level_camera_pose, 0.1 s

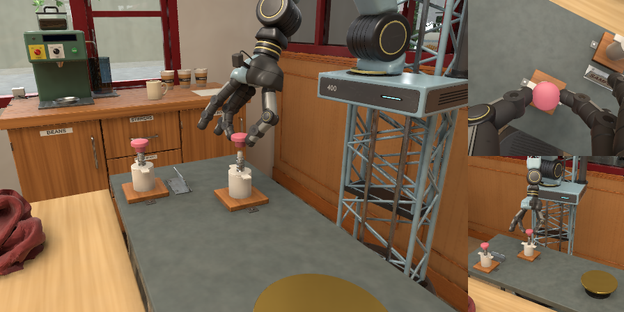R 13 229 778, -32 90 -30, -74 -3 67, 33, tips 0 -30 175, 30 95 176, 0 27 178, -30 95 176. Camera 393, -1 34 94, 100 2 0
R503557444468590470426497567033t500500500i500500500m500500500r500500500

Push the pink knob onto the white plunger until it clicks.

R503558445468590470426496568019t500536484m500447469
